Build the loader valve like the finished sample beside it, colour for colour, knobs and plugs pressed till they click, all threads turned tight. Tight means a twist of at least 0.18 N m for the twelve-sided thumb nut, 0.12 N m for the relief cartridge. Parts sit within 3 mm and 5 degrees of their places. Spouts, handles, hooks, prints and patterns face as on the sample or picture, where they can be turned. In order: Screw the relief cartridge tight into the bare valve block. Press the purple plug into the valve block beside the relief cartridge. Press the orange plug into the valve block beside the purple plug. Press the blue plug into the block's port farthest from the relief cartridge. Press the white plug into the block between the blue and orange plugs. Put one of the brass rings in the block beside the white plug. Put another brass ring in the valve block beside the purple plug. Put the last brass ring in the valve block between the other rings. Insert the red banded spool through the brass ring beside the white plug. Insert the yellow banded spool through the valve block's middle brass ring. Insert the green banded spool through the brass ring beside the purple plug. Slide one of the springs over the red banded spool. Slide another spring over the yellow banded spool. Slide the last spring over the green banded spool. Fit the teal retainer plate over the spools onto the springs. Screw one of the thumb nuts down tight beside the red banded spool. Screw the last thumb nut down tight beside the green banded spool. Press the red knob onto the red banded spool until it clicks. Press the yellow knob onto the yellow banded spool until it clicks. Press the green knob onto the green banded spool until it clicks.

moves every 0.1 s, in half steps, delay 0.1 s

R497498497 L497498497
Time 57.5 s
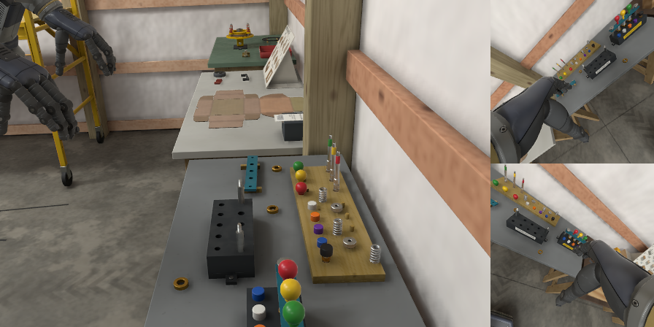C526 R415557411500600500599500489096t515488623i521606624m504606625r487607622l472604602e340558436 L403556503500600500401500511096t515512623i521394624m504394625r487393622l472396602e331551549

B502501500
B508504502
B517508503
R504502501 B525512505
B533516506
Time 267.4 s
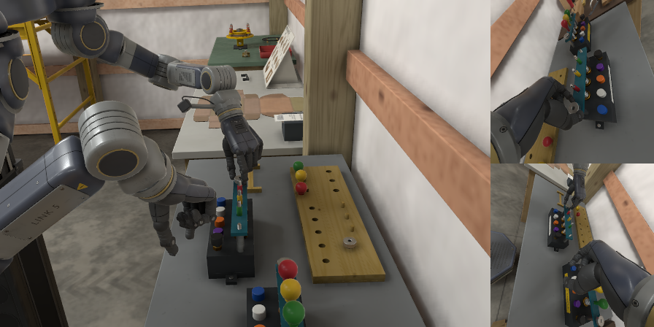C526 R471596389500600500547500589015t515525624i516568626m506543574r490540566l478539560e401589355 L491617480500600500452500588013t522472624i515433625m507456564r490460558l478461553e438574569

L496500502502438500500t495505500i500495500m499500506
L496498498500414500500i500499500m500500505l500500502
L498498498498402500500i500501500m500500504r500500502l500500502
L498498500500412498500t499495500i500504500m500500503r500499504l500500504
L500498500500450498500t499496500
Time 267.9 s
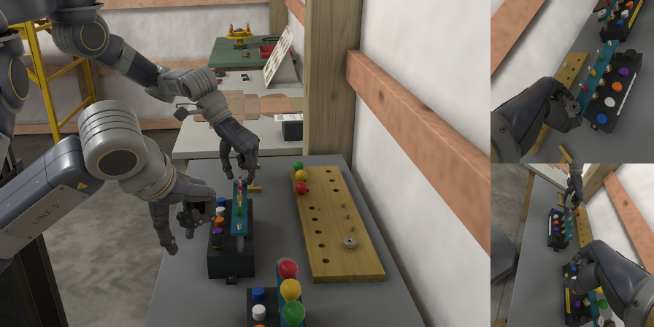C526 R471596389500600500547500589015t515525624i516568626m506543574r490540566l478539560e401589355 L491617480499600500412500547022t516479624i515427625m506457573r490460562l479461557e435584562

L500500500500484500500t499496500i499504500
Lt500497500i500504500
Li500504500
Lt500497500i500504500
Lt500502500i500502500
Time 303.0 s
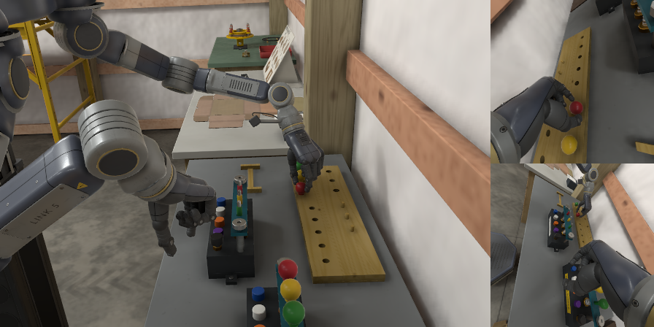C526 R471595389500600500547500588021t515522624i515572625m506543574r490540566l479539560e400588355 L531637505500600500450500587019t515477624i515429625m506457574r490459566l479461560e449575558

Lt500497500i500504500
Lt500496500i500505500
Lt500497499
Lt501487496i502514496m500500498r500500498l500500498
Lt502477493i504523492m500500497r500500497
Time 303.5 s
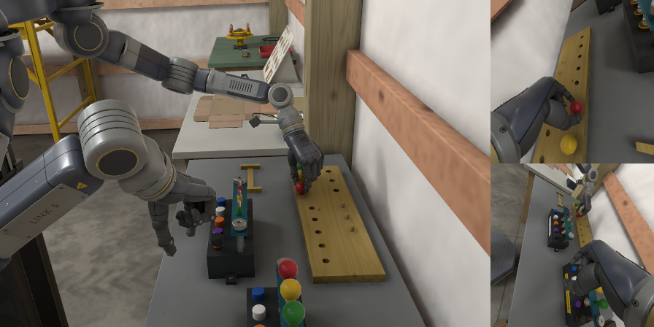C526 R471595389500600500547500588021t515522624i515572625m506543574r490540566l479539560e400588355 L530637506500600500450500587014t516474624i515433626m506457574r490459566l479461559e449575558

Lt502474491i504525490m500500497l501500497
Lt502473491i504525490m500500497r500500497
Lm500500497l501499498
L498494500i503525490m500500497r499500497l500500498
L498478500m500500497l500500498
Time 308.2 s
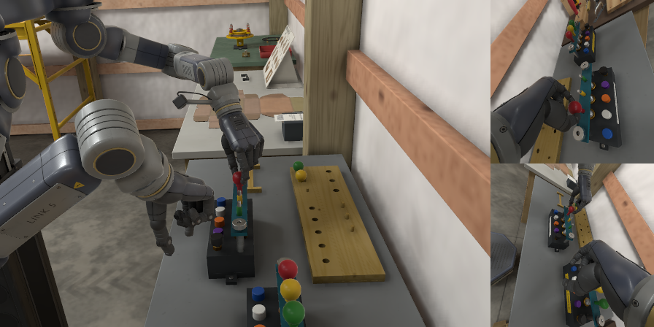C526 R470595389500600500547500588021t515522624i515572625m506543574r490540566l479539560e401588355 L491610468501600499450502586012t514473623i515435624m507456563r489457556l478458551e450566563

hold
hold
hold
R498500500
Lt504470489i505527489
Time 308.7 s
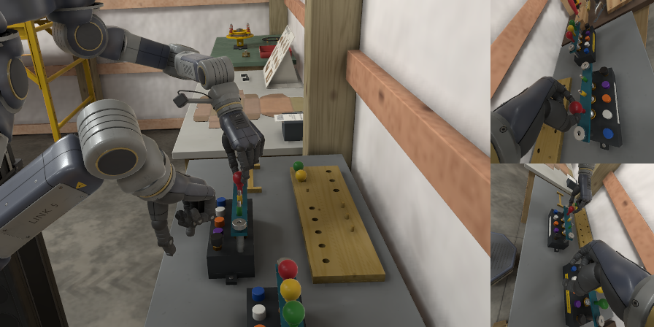C526 R471595389500600500547500588021t515522624i515572625m506543574r490540566l479539560e401588355 L492610468501600499450502587013t514473623i516436624m507456563r489457556l478458551e450566563

L500502500t501488497i501511497
L500500500t500501500i500499500
L500498500t500502500i500498500
Lt500502500i500497500
Lt500503500i500496500
Lt500504500i500495500m500501505r500502503l500501503
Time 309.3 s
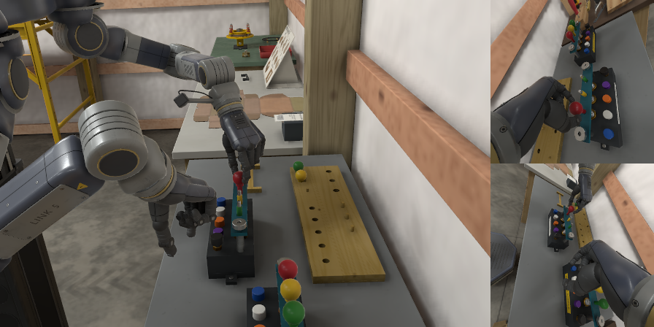C526 R471595389500600500547500588021t515522624i515572625m506543574r490540566l479539560e401588355 L492609467501600499450501587018t514477624i515433625m507456563r489457556l478458551e450566563

Li500496501m500502507r500502506
Lt501501501m500501507r501502506l501503504
L498498502m500500506r500500502l501501504
L498482502r500500502l501501504
L500462504t500501500i500498500r500500502l500499503
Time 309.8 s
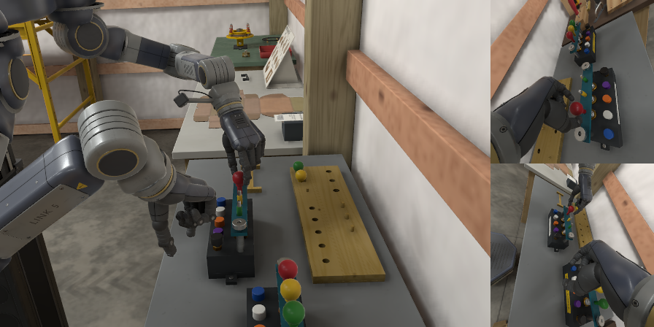C526 R471595389500600500547500588021t515522624i515572625m506543574r490540566l479539560e401588355 L492609468501600499450502587023t515480624i515428626m507457572r490460562l479461557e450566563

L512462522500498500500m499499501l500500502e502474512
L530476546500494500500r500500502
L544498566500490500500m500500501r500500502
L552516576500490502500
L554526580500490502500
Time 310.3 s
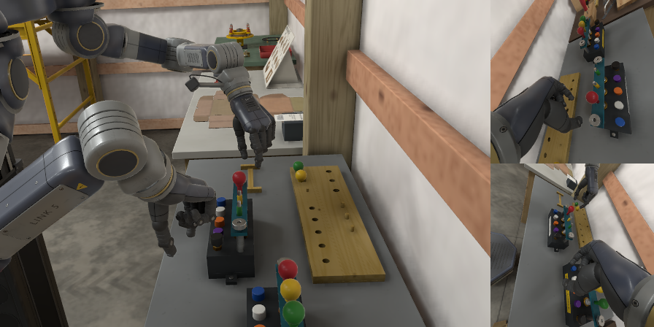C526 R471595389500600500547500588021t515522624i515572625m506543574r490540566l479539560e401588355 L500604478501600499445501584025t515481624i515426626m506457574r490460565l478461559e448562567

L554532580500490500500e474508516
L554534578502490500500e480506512
L554532578502490500500e486508506
L552532576500490500500e490512502
L552534578500490500500e494510500
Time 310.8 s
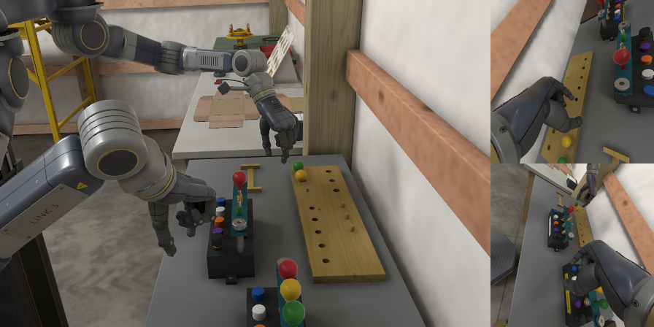C526 R471595389500600500547500588021t515522624i515572625m506543574r490540566l479539560e400588355 L515612500500600500438500578025t515481624i515426626m506457574r490460566l478461559e442565571

L554534578500490500500
L552536576502490498500
L548542568502490498500
L542544560500492500500
L526542538500494500500
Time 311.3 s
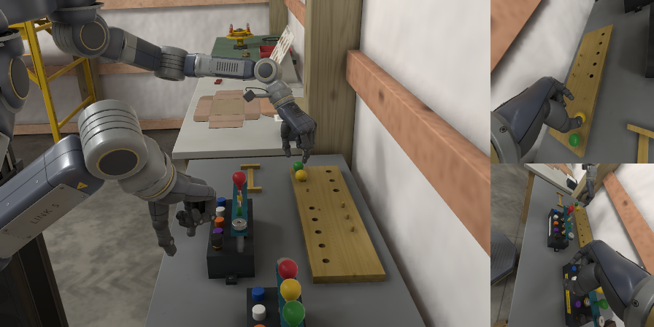C526 R471595389500600500547500588021t515522624i515572625m506543574r490540566l479539560e401588355 L529623520500600500431500572025t515481624i515426626m506457574r490460566l478461559e441568570

L510538516e504510490
L500522504
hold
hold
hold
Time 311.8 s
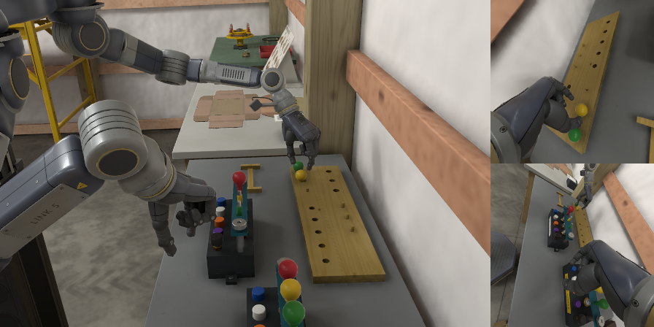C526 R471595389500600500547500588021t515522624i515572625m506543574r490540566l479539560e401588355 L532630523500600500430500571025t515481624i515426626m506457574r490460566l478461559e442571567

hold
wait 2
L500512500
L500524500502498500500
L498528500
L498526500t500496500i500505500
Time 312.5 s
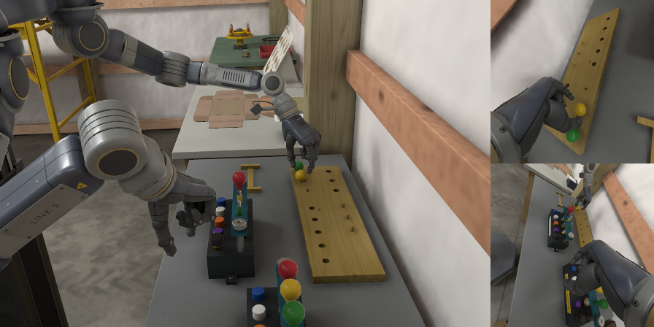C526 R471595389500600500547500588021t515522624i515572625m506543574r490540566l479539560e401588355 L532633523500600501429499571025t515481624i515426626m506457574r490460566l478461559e443572566

L498518500t500495500
L498510500t500495500i500506500
L498504500t500496500i500506500
Lt500496500i500506500
Lt501500500i500502500
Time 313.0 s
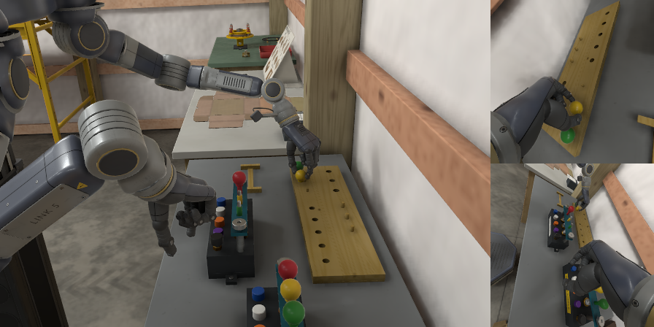C526 R471595389500600500547500588021t515522624i515572625m506543574r490540566l479539560e401588355 L532637523500600501429499570016t515475624i515432626m506457574r490460566l478461559e443574565

Lt501490498i501510497m500500499r500500499l501500499
Lt502480494i503520493m500500497r500500497l501500497
Lt502473491i504526490
Li504524491m500500497r500500497l501500497
Lt503473491i505525490m500500497r500500497
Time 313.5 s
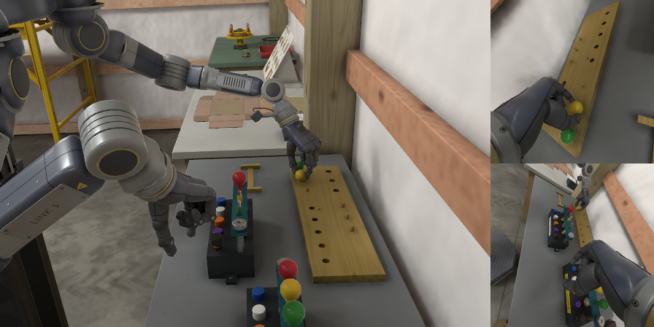C526 R471595389500600500547500588021t515522624i515572625m506543574r490540566l479539560e401588355 L532637523500600501429499570013t515474624i515435625m507457572r490460563l479461557e443574565

Lt503473491m500500497l500500498
Li503526490m500500497r500500497l500500498
L498496500
L498476500t507474491m500500497r500499497l500499498
L496452498
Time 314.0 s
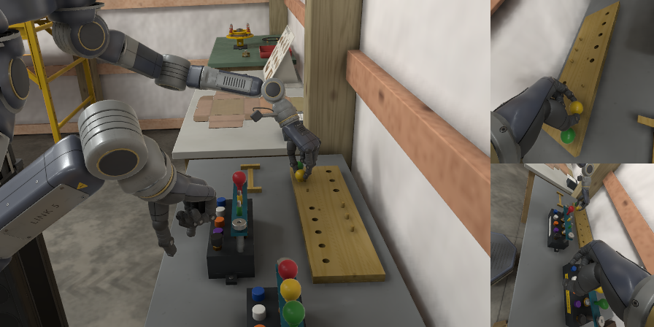C526 R471595389500600500547500588021t515522624i515572625m506543574r490540566l479539560e401588355 L532637523500600501429499571012t512473624i519435625m507457568r490460559l479461554e443574565

L490430488t508474491m500500497e500468520
L482418476m500499498r500499499l500499499e500460524
L470420454e498466520
L458430436e498472516
L452442424t507474491m500499499r499499499l500499499e502476510
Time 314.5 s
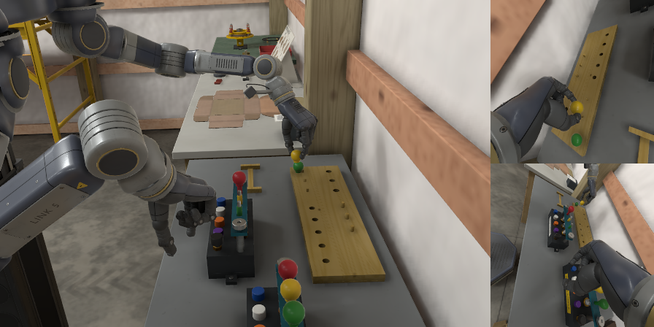C526 R471595389500600500547500588021t515522624i515572625m506543574r490540566l479539560e400588355 L528617516500600501429500570013t515473624i519435626m507456564r490459557l478459552e442566570

L448454418e508480504
L446462414e514484498
L446466414e520484492
L446468414
L446468414
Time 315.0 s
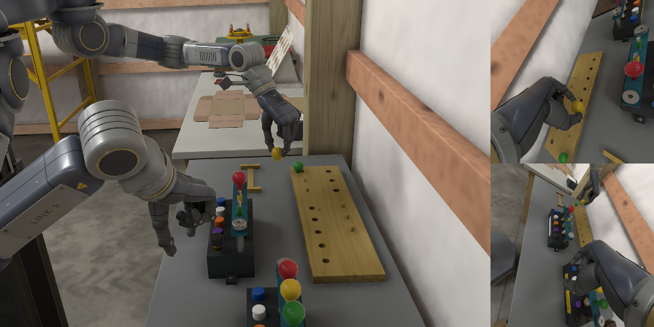C526 R471595389500600500547500588021t515522624i515572625m506543574r490540566l479539560e401588355 L514606493500600501429499570013t519473624i519435626m507455563r490458556l478458551e445561571

L444468412498500500500
L444468412e542482466
L446472412
L446480414
L448498418t501473491r500499500
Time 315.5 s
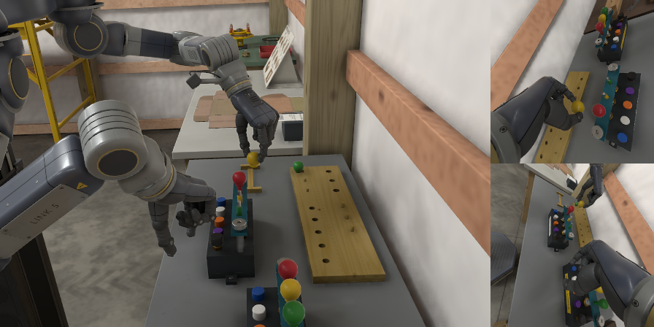C526 R471595389500600500547500588021t515522624i515572625m506543574r490540566l479539560e401588355 L499598469500600500429500570013t520473624i519435625m507455563r490458556l478458551e455557563

L454516430
L470532458
L486536486e502516488
L496524500
hold
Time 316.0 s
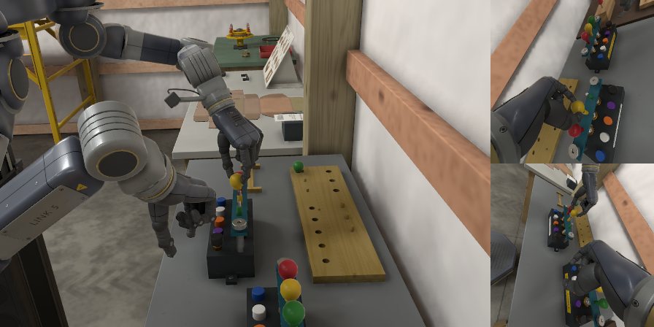C526 R471595389500600500547500588021t515522624i515572625m506543574r490540566l479539560e401588355 L491604456500600500429500570013t519473624i519435625m507455563r490457556l478458551e461560553

hold
hold
hold
hold
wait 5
L500500504t502467486i503533485
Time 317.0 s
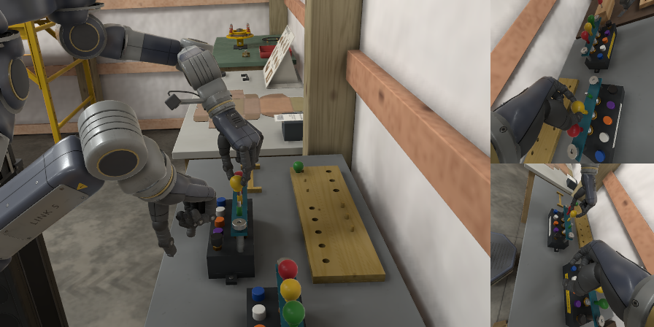C526 R471595389500600500547500588021t515522624i515572625m506543574r490540566l479539560e401588355 L492605456500600500429500570013t519473624i519435625m507455563r490457556l478458551e461561553

L504502508t501465485i503534483
L504504508t502464484
L502506506
L500508504
L498510502
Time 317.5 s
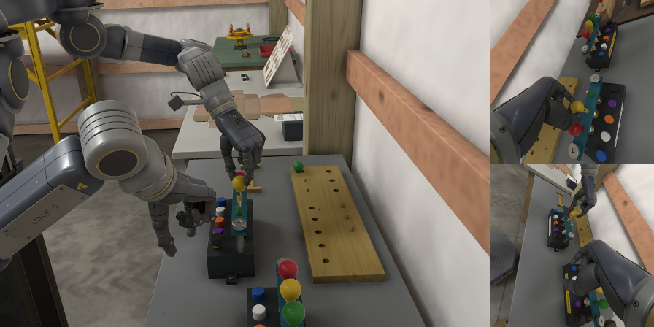C526 R471595389500600500547500588021t515522624i515572625m506543574r490540566l479539560e401588355 L493606457500600500429500570012t519472624i516436625m507455563r490457556l478458551e460561553

L500512502
L500510502t500465484i506534483
L500508502
L498510502
L500514502
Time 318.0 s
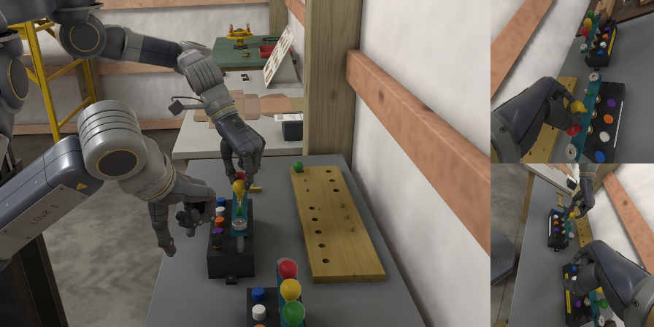C526 R471595389500600500547500588021t515522624i515572625m506543574r490540566l479539560e401588355 L493608457500600500429500571012t519472624i516436625m507455563r490457556l478458551e460563554

L500516502
L500520502
L500524502
L502526502
L502530504
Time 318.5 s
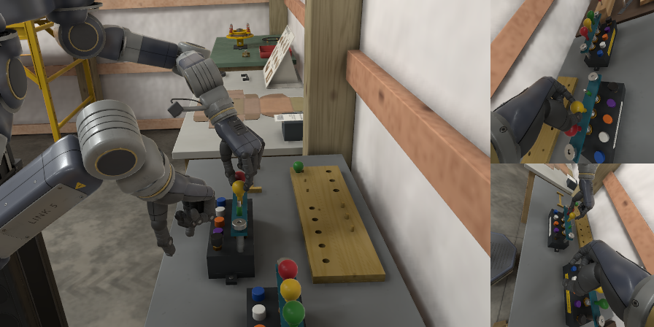C526 R471595389500600500547500588021t515522624i515572625m506543574r490540566l479539560e401588355 L492609457500600499429501571013t518473624i516436625m507455563r490457556l478458551e459564554

L500534504
L500538504
L502542504
L502500502502500502500
R504502500
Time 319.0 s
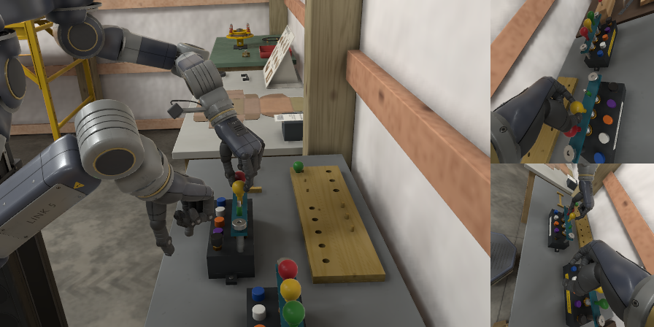C526 R470595389500600500547500588021t515522624i515572625m506543574r490540566l479539560e401588355 L492609457501600499429501571013t518474623i516437624m507455563r490457556l478458551e459564553

hold
hold
hold
hold
L500504504t501475492i504523491
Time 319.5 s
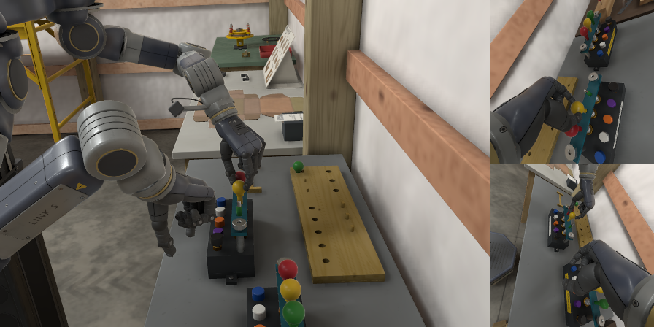C526 R471595389500600500547500588021t515522624i515572625m506543574r490540566l479539560e401588355 L493609457500600500429500571013t518474623i516437625m507455563r490457556l478458551e459564553

L500502504t500494499i501506499
Lt500501500i499499500
L498500502t500502500i498498500
Lt500503500i499497500
Lt500505500i499495500m500500501r500500501l500500501
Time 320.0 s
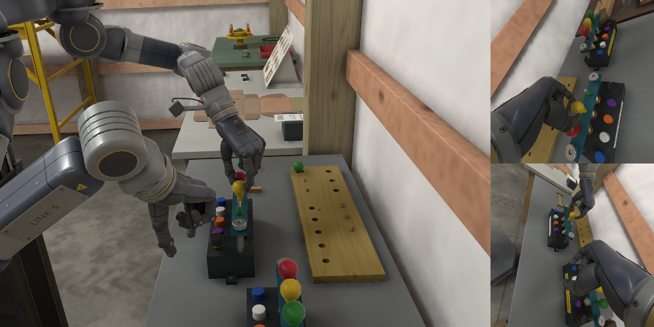C526 R471596389500600500547500588021t515522624i515572625m506543574r490540566l479539560e401588355 L493609457500600500429500571017t518476624i517434625m507455563r490457556l478458551e459564553

Lt499505500i499494500m500501505r500501502l500502504
Lt498502500i499496500m500500506r500502506l500501503
Li499498500m500500506r500501504l501502505
Lt498499501m500500505l501500503
Li500499500m500501505r500500502l500500503
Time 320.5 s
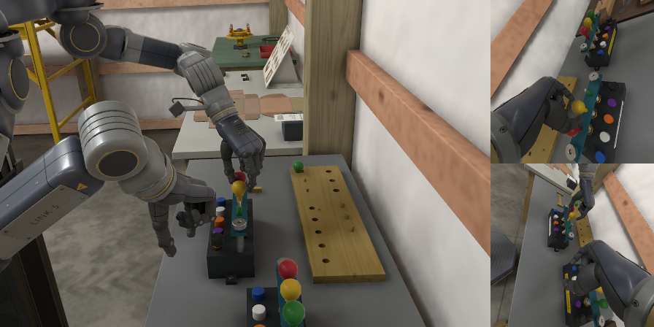C526 R471595389500600500547500588021t515522624i515572625m506543574r490540566l479539560e401588355 L493609457500600500429500571024t516480624i515428625m507455570r490459561l478460556e459564554

L496500500l500500502
Lr500500502
L496500502502500500500r500500502l501500501
L498498502r500500502l501500501
hold
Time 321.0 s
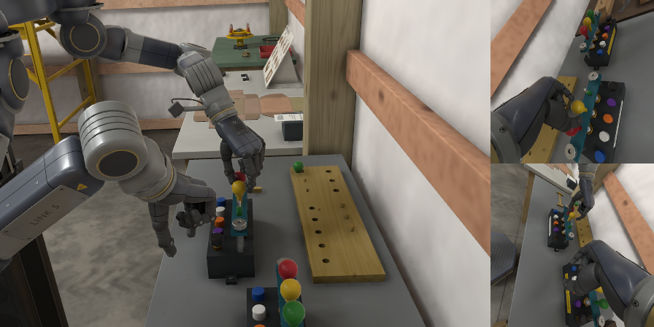C526 R471596389500600500547500588021t515522624i515572625m506543574r490540566l479539560e401588355 L492609457500600501429500571023t515480625i515427625m507456574r490459564l478460558e459564553

L498488502t500501500i500498500r500501501l500501501
L498468502r500501501
L504454514i500499500
L512448534e494470528
L524462558e480474542
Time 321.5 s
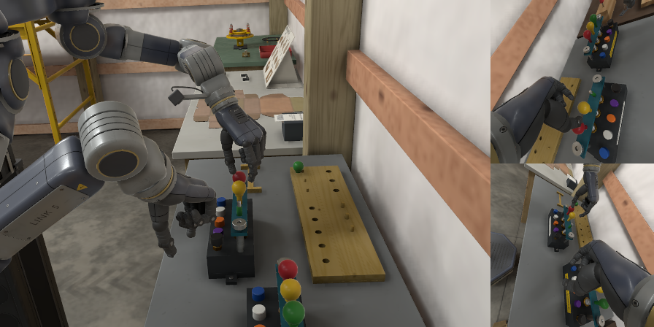C526 R471596389500600500547500588021t515522624i515572625m506543574r490540566l479539560e401588355 L494602459500600501429500571025t515481625i515425625m507456574r490460566l478461560e460561554

L536488578e462490556
L542512590e452504556
L540524592e448512550
L540530588e452514540
L540530586e456514532
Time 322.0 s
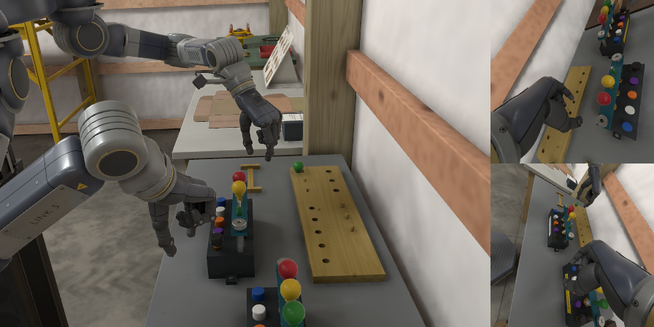C526 R471595389500600500547500588021t515522624i515572625m506543574r490540566l479539560e401588355 L504602481500600500429500571025t515481625i515425625m507456574r490460566l478461560e450559567

L540530586e460514526
L540530586e466510522
L540530588e472512516
L540530588e476514510
L540530586e482516504
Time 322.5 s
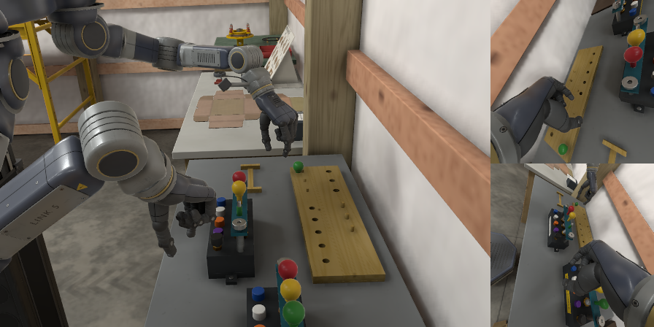C526 R471596389500600500547500588021t515522624i515572625m506543574r490540566l479539560e401588355 L515610505500600500429500571025t515481625i515425625m507456574r490460566l478461560e440562574

L540530586e490512500
L540532586e494512498
L540534584e502512492
L536538580e508514488
L534542574500500498500e514514484
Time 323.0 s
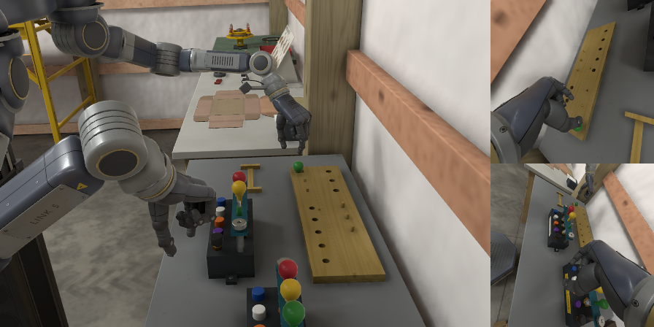C526 R471595389500600500547500588021t515522624i515572625m506543574r490540566l479539560e400588355 L527620528500600500429500571025t515481625i515425625m507456574r490460566l478461560e437566574

L524544554e514514484
L512540528
L502528510500500500500
hold
hold
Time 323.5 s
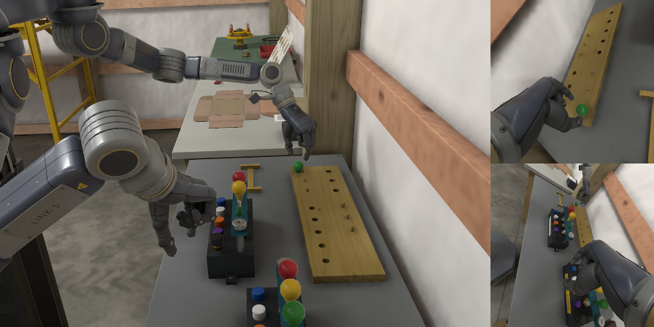C526 R471596389500600500547500588021t515522624i515572625m506543574r490540566l479539560e400588355 L532630538500600499429500571025t515481625i515425625m507456574r490460566l478461560e439570570

hold
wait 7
L500498498
hold
hold
hold
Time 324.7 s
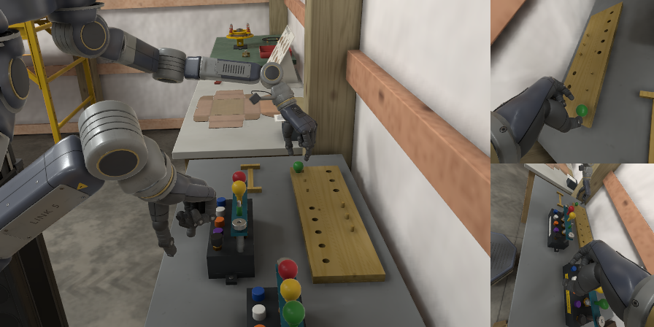C526 R471596389500600500547500588021t515522624i515572625m506543574r490540566l479539560e400588355 L532630537500600500429500571025t515481625i515425625m507456574r490460566l478461560e440570570

L498512500
L500526500
L500530500
L498526500t500495500i500504500
L498520500t500494500i500505500
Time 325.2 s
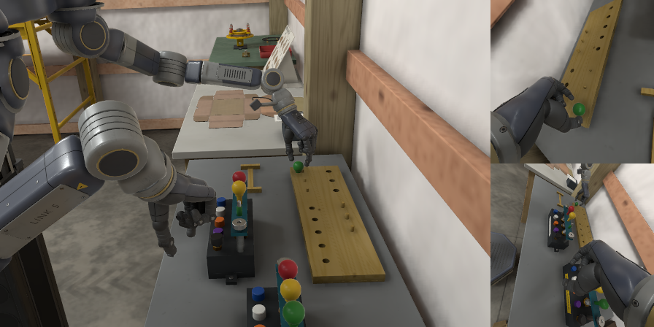C526 R471596389500600500547500588021t515522624i515572625m506543574r490540566l479539560e400588355 L532635538500600500429500571025t515480625i515426625m507456574r490460566l478461560e440572568

L498512500t500494500i500505500
Lt500495500i500505500
Lt500495500i500505500
Lt500500499i500505500
Lt500494498i500506498
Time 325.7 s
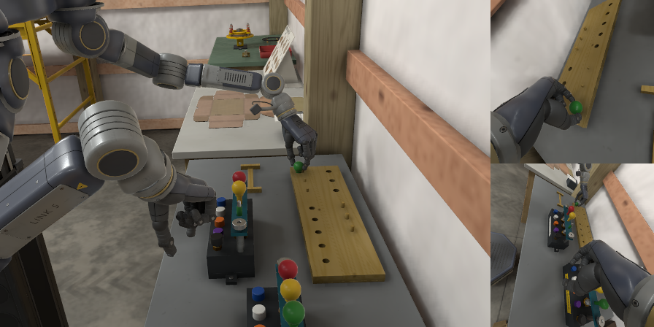C526 R471595389500600500547500588021t515522624i515572625m506543574r490540566l479539560e400588355 L532637537500600500429500571015t515474625i515432626m507456574r490460566l478461560e440574567

Lt501483495i502515495m500500498r500499498l501499498
Lt503473491i504523492m500500497r500500497
Lt503472490i504524491m500500497r500500497l501500497
Lt503473491m500500497r500500497l501500497
Lm500500497r500500497
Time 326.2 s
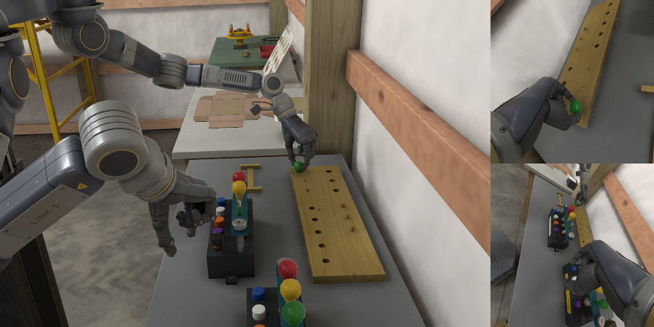C526 R471596389500600500547500588021t515522624i515572625m506543574r490540566l479539560e400588355 L532637538500600500429500571012t515472624i516434625m507456571r490460563l479461557e440574567

Lm500500497r500500497l500500498
L498496500m500500497r500500497l500500498
L498478500
L496454496m500500497r500499498l500499498e500476516
L490436480
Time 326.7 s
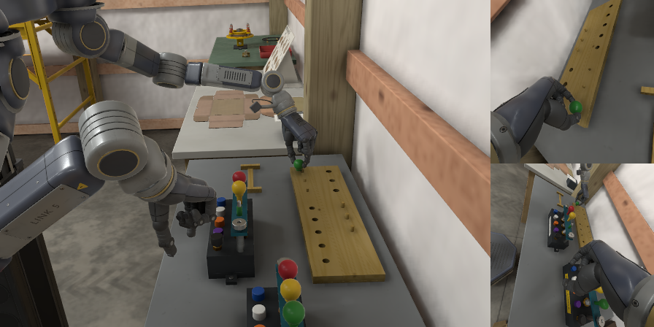C526 R471596389500600500547500588021t515522624i515572625m506543574r490540566l479539560e400588355 L532634537500600500429500570012t515472624i515434625m507456566r490460559l479460553e440573568

L480428460m500500497r500499498l500499498
L470434440
L464446424e496478514
L460458414m500499499r499499499l500499499e500480510
L458464412e506484504
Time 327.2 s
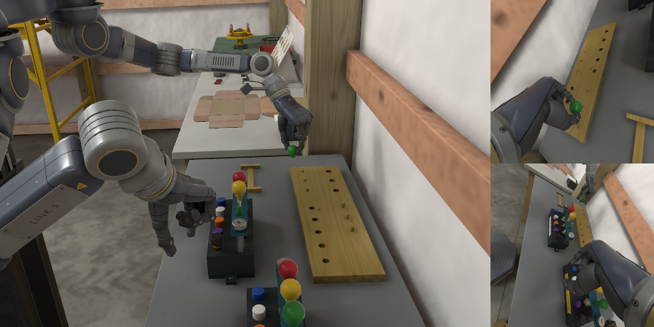C526 R471595389500600500547500588021t515522624i515572625m506543574r490540566l479539560e400588355 L526618523500600500429500571012t515472624i515434625m507456563r490459556l478459551e438566573

L458468410e512488498
L458470408e520488492
L458470408e526486488
L458470410e532484484
L458470410
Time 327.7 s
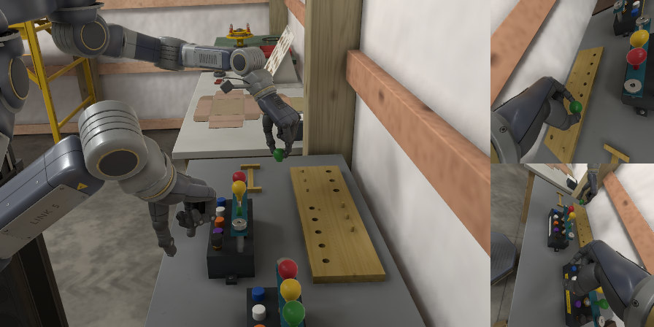C526 R471595389500600500547500588021t515522624i515572625m506543574r490540566l479539560e401588355 L515609498500600500429500571013t515472624i515434625m507455562r490458556l478458551e441562573

L458470410
L458470410
L456470410e548484460
L456470410500502500500
L458472410
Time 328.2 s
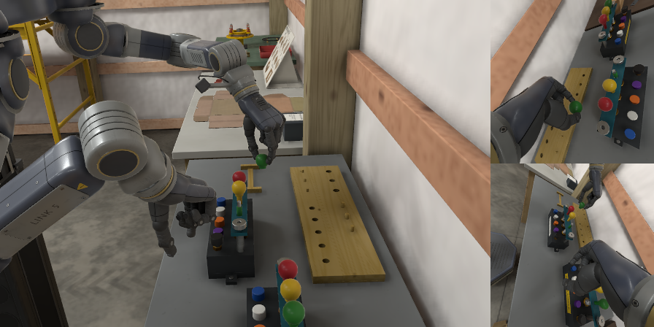C526 R471595389500600500547500588021t515522624i515572625m506543574r490540566l479539560e401588355 L503602473500600500429500571013t515472624i515434625m507455562r490458556l478458551e452559565

L458476410
L458482410e548488432
L460502416e540496432
L464522428e528510438
L478534458e512520462
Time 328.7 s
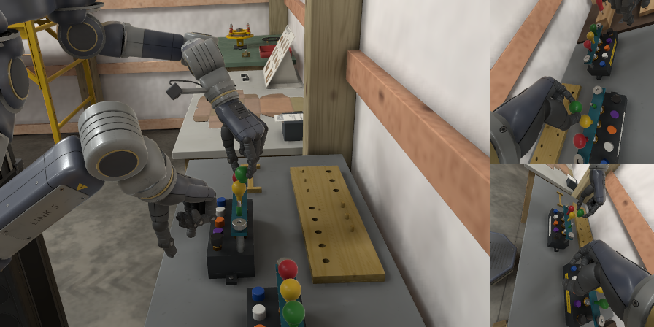C526 R471596389500600500547500588021t515522624i515572625m506543574r490540566l479539560e400588355 L493599449500600500430500571013t515472624i515434625m507455562r490458556l478458551e465556548

L490536488e500518486
L496522502
hold
hold
hold
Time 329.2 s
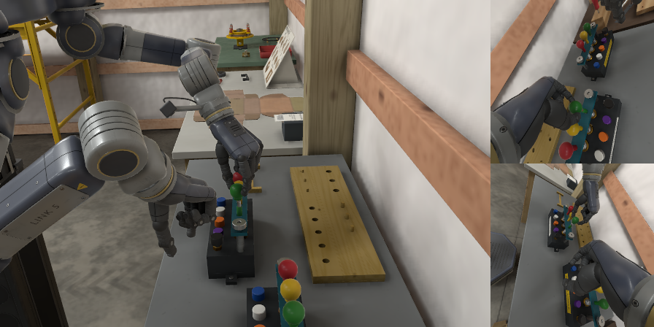C526 R471596389500600500547500588021t515522624i515572625m506543574r490540566l479539560e401588355 L491605445500600500430500571013t515472624i515434625m507455562r490458556l478458551e467559543

hold
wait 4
L498500502
L498500504
R498498502
hold
